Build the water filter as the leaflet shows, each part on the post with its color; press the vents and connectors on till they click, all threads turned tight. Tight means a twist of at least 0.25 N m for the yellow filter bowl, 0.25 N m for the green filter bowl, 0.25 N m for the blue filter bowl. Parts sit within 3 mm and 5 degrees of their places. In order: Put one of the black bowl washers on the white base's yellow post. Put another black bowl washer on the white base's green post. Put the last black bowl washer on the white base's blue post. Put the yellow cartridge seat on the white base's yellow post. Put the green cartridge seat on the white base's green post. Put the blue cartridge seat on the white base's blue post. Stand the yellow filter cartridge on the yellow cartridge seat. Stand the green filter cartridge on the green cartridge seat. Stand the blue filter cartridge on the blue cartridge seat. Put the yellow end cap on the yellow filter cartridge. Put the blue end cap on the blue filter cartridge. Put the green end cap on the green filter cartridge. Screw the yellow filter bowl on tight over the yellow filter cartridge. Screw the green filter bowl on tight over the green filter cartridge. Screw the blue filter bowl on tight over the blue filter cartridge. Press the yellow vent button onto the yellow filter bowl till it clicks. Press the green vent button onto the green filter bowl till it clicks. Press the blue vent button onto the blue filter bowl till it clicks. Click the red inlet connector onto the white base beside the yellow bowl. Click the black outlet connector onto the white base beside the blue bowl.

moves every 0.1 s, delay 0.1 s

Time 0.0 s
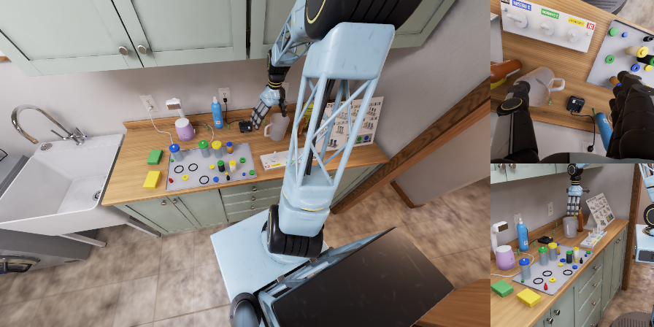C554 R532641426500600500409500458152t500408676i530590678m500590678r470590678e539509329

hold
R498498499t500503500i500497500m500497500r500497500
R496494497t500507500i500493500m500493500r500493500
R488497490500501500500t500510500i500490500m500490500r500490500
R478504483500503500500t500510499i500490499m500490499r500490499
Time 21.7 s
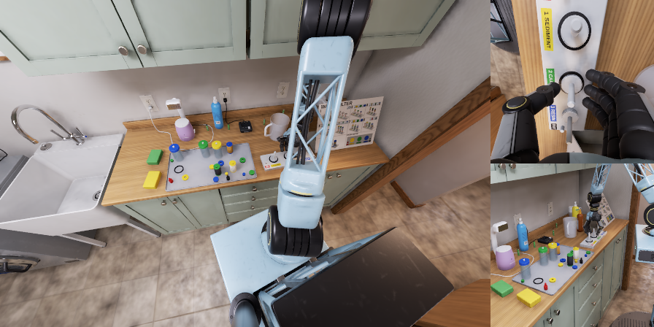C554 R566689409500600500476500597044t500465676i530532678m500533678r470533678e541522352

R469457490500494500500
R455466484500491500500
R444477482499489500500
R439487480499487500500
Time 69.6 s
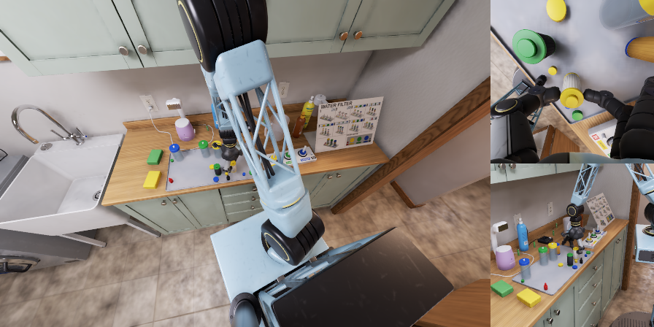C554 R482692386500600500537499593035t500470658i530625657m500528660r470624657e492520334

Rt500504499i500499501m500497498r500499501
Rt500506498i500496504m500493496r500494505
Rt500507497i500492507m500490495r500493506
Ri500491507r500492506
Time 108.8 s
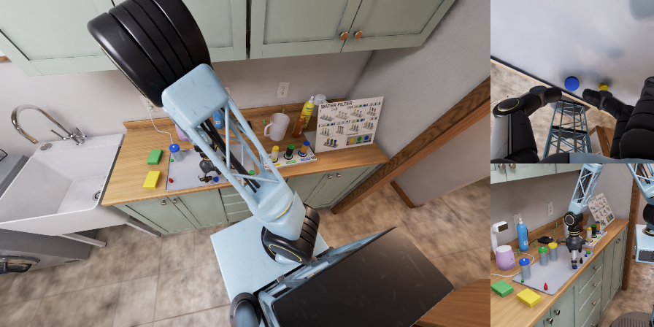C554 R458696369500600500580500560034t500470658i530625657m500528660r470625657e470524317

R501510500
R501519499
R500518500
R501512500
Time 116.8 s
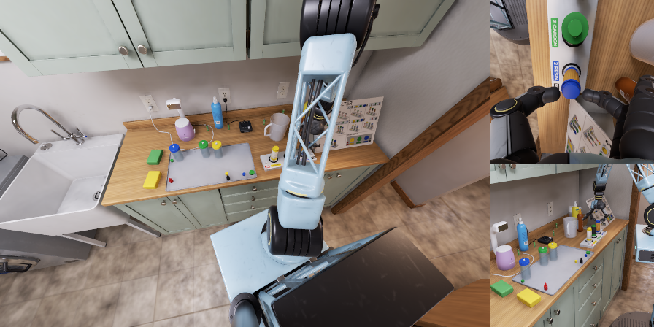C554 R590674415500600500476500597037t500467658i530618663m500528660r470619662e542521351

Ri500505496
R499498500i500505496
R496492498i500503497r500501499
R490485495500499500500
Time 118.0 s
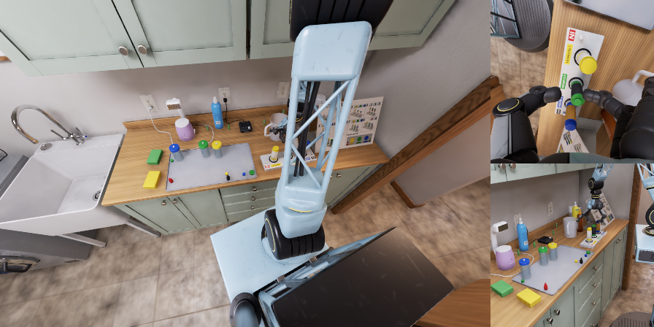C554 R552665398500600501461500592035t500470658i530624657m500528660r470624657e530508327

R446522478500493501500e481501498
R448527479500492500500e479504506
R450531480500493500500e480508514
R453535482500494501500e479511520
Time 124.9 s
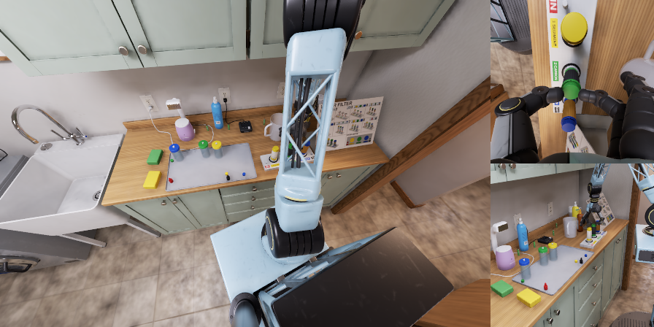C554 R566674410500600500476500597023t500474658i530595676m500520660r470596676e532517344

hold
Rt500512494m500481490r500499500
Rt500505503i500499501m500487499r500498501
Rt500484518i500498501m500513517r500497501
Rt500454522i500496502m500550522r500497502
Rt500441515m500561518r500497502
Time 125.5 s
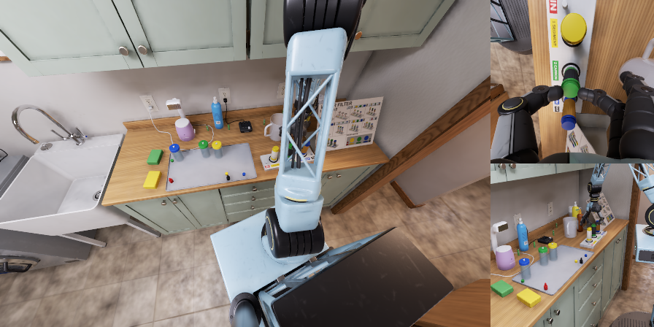C554 R567673410500600500476500597034t500468669i530594677m500525670r470593677e532516344

R500502500t500453503m500553502r500498501
Rt500470495m500529495
Rt500485496i500499500m500514496r500499500
Rt500493498m500506498
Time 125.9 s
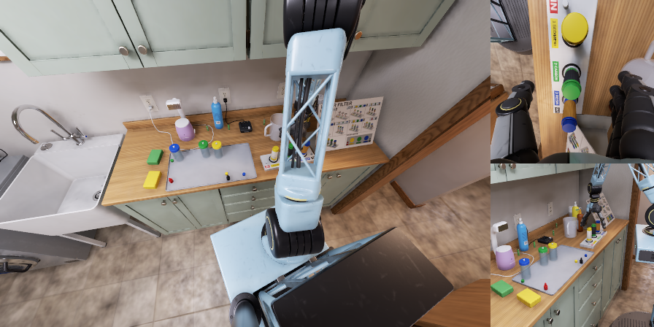C554 R566674409500600500476500597151t500413678i530591678m500587680r470591678e532517344

R499498500t500499499i500498500m500500499r500498500
R495489500500498500500t500505500i500495500m500495500r500495500
R488479501500494500500t500508500i500492500m500492500r500492500
R471472502500485500500t500510499i500490499m500491499r500490499
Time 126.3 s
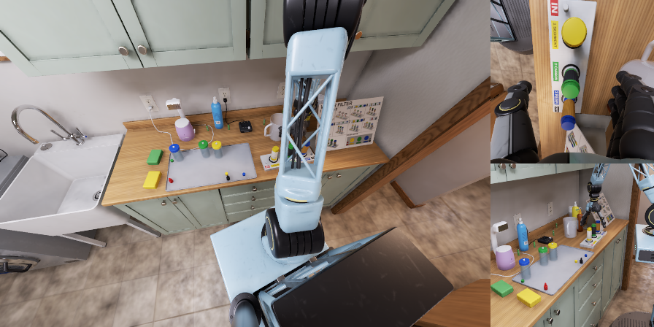C554 R565671409500600500474500597151t500412677i530587679m500586679r470586679e531516342

R454471503500474500500t500509499i500490499m500490499r500490499
R443474504500466500500t500508499i500490499m500490499r500490499
R439478505500461500500t500507500i500490500m500490500r500490500
R438481505499457500500t500506500i500490500m500489500r500490500
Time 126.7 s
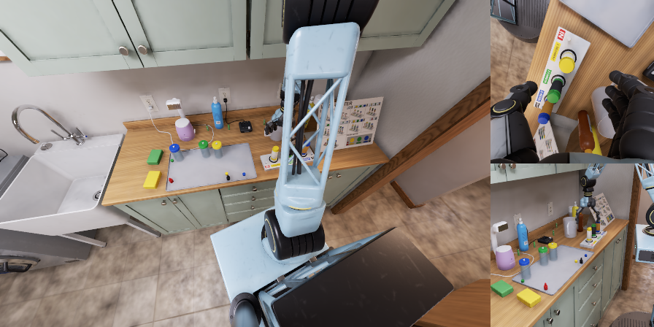C554 R544659411500600501436500577127t500423676i530573678m500573678r470573678e528510331

R437482505499455500500t500506499i500489500m500489500r500489500
R436484505500453501500t500507499i500489500m500489500r500489500
R436487504500452501500t500508499i500488500m500489500r500488500
R436491504499451501500t500509500i500488500m500488500r500488500e488502501
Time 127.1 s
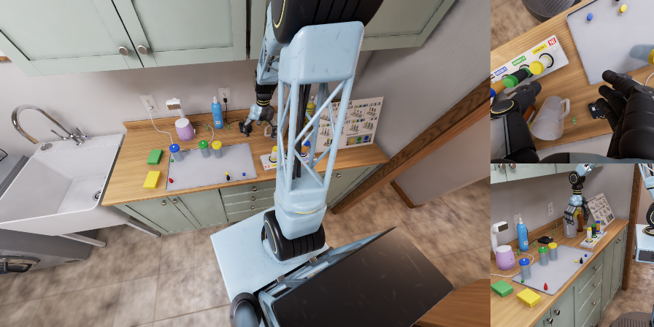C554 R517652412500600500402500517106t500430676i530560678m500560678r470560678e525508325

R435495505499451500500t500509500i500494500m500495500r500494500
R434501505500453501500t500510500i500495500m500495500r500495500
R436506504500454501500t500510500
R438515504500457501500t500499500i500499500m500499500r500499500
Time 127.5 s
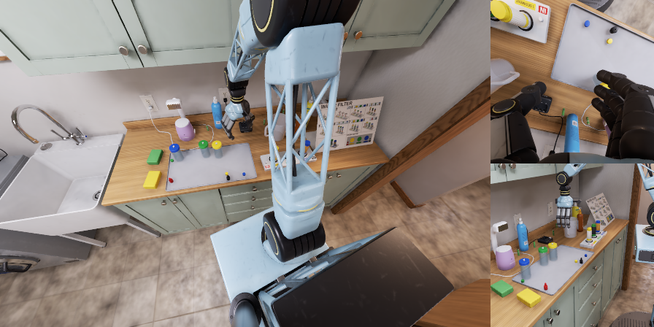C554 R488650414501600500416501446088t500440676i530551678m500552678r470551678e519510327

R439523504500460501500t500504500i500495500m500495500r500495500
R445530504500465501500t500501500i500499500m500499500r500499500
R454533502500472501500t500505500
R471531501500483501500t500505500
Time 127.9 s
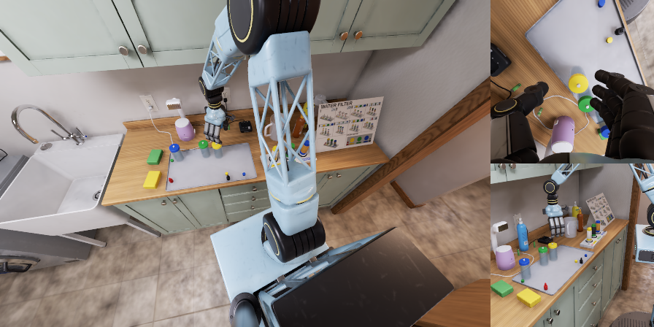C554 R463661415501600500459500409082t500443676i530549678m500549678r470549678e511517339

R488525501501493501500t500507500i500497500m500497500r500497500
R498514500t500501500i500500501m500501500r500501500
Rt500501500m500501500r500501500
Ri500502500
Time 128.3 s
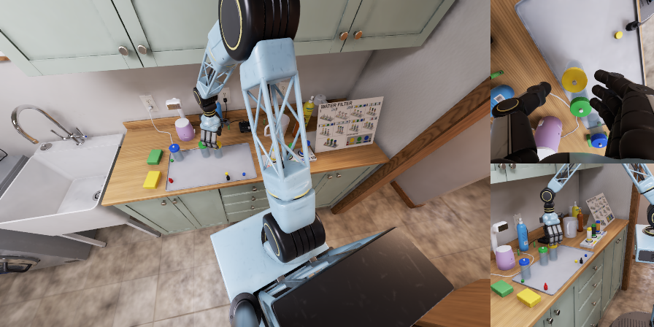C554 R457670415500600500470500405077t500448676i530548678m500548678r470548678e506522346

R501500500500500500500
R501502500
R501511499
R502519498
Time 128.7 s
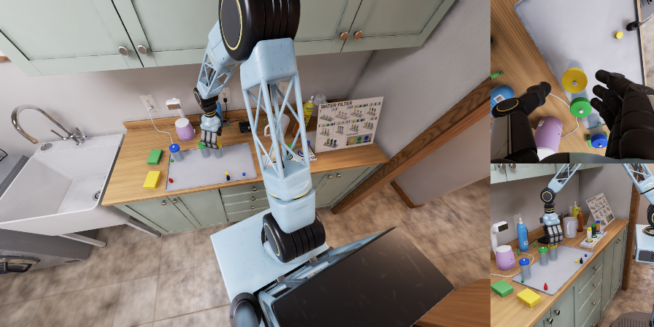C554 R457671415500600500470500405078t500448676i530550678m500549678r470549678e506522347

R502519499
R501514500
R500507499
R500502500
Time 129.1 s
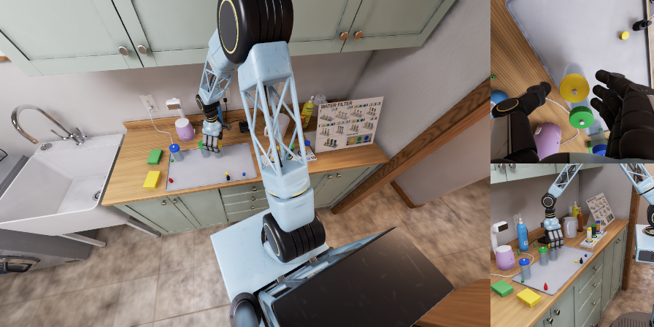C554 R458678415500600500470500405078t500448676i530550678m500549678r470549678e504525350

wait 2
Rt500502500i500498500m500498500r500498500
Rt500505500i500495500m500495500r500495500
Rt500509500i500491500m500491500r500491500
Rt500511500i500489500m500489500r500489500
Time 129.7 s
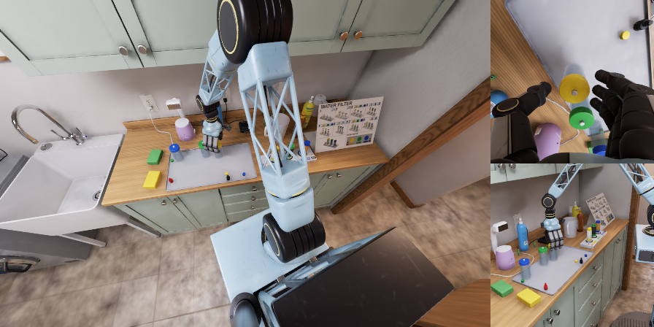C554 R458678415500600500469500405076t500449676i530548678m500548678r470548678e504525350

Rt500512500i500488500m500488500r500488500
Rt500512500i500488500m500488500r500488500
Rt500501500i500501500m500501500r500501500
Rt500506498i500500499m500498499r500501499
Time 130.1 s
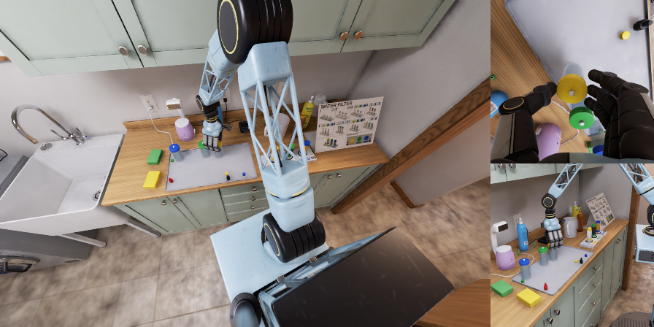C554 R458678415500600500469500405053t500461676i530535678m500537678r470535678e504525350

Rt500513496i500497499m500493498r500498499
Rt500518494i500492498m500489497r500492498
R500498499t500516496m500488498
R502492499t500517496i500491499m500480497r500491499e500495494
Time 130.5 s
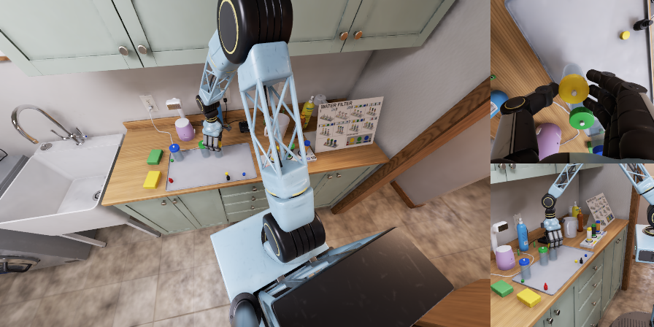C554 R458678415500600500469500405051t500466674i530532677m500540678r470532677e504525350

R506484499i500493499m500478496r500493499e505491489
R520475498t500516496i500493499m500474494r500492499e516485483
R537470496t500518495e525480478
R550469494t500518495i500496499r500495499e530478474
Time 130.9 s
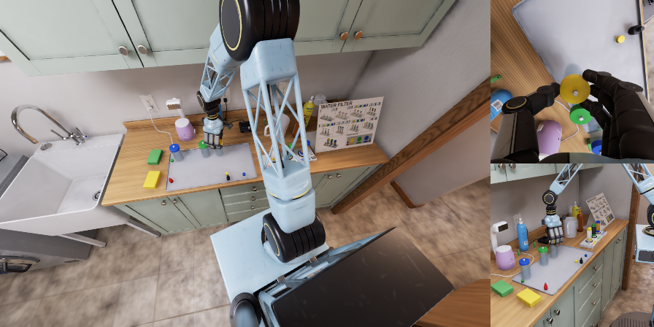C554 R462672414500600500470500405050t500467674i530526676m500540679r470526676e508521346

R556472492t500517496m500477495
R558474492t500516496i500498499r500497499
R559474493t500515496m500478495
R559474493t500515496i500498500r500498500
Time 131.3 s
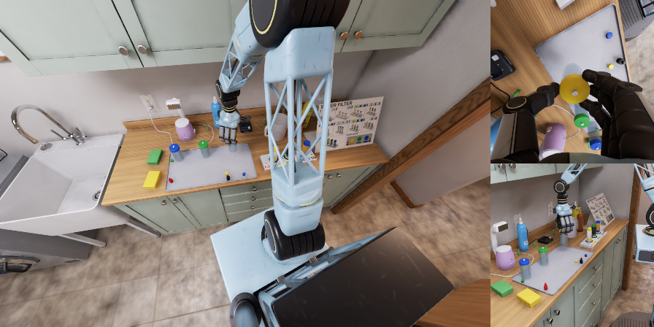C554 R485659411500600501470501405050t500467675i530526676m500540679r470525676e521512334

R559475493t500514497i500499500
R560475492m500479496
R560475493
R560477493t500513497m500481496
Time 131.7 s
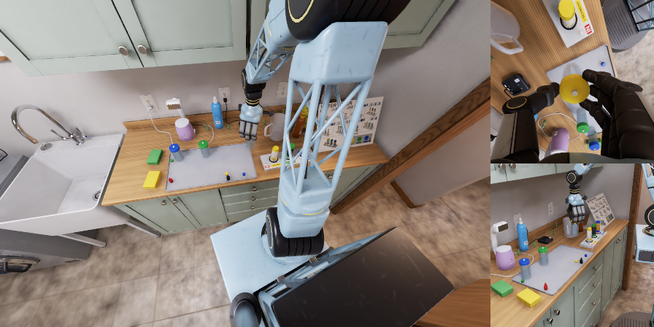C554 R511648408499600501470500405050t500466675i530526676m500539679r470526677e532506321

R559480493i500499500m500482496r500499499
R553487494t500512497
R544495495t500511497i500499500r500499500
R527505497m500481496
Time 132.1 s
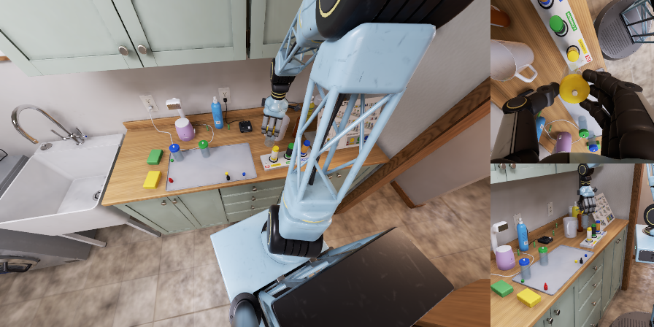C554 R536640406499600501470500405050t500466675i530526677m500540679r470526676e537503312

R512512499
R502510500i500499500
R500504500
hold
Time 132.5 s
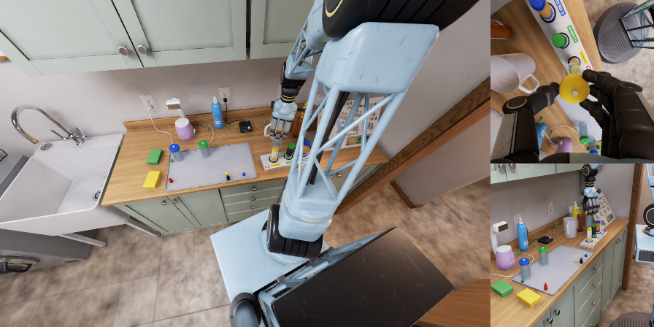C554 R544643405500600500469500405050t500466675i530526677m500539679r470526677e539504313

hold
R499503498t500510498i500501500m500483497r500499500
R499507497499500500500
R499513497498500500500m500482496
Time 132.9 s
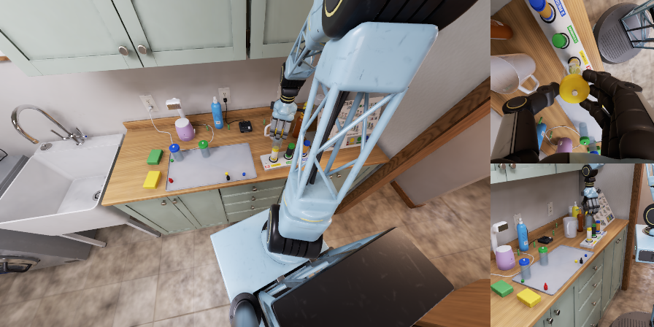C554 R544644404500600500469500405050t500466675i530526677m500539679r470526677e539504313

R500519499498500500500m500481496
R500527500t500510498i500499500m500482496r500500499
R500533500
R500536500
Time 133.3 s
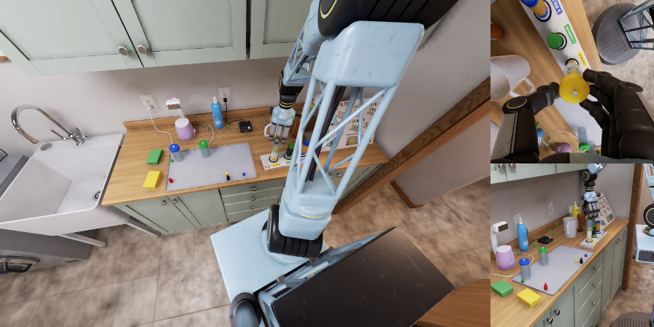C554 R544652404500600498470498405050t500466676i530527677m500539679r470526677e540506320

R500535500
R500527500
R500518499
R500511499
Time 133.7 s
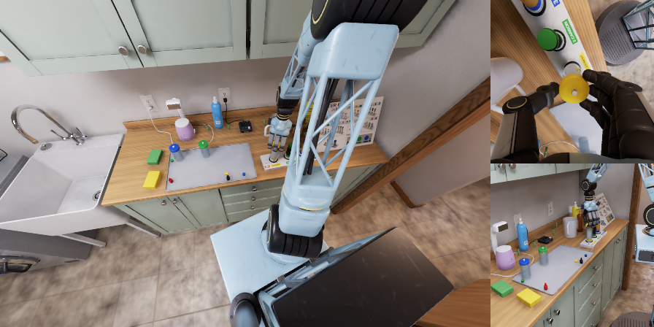C554 R544667404500600497469498405050t500466676i530526677m500539679r470526676e541510330

R500507499e498503506
R500503500e498501503
R499503499500502501500e499501503
R500503499500514501500
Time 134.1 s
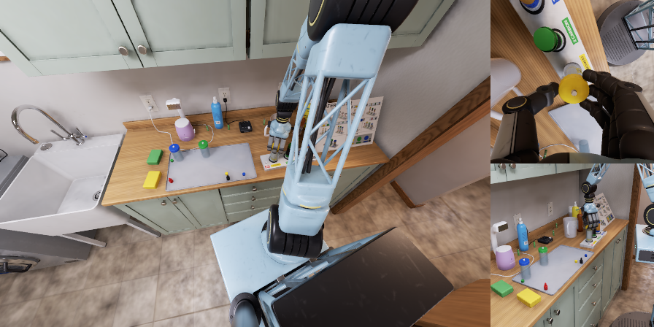C554 R544670404500600498470498405050t500465676i530526677m500538679r470526676e540511333

R501503499500528500500
R501503498499539500500
R501503498499546500500
R501503497500548500500
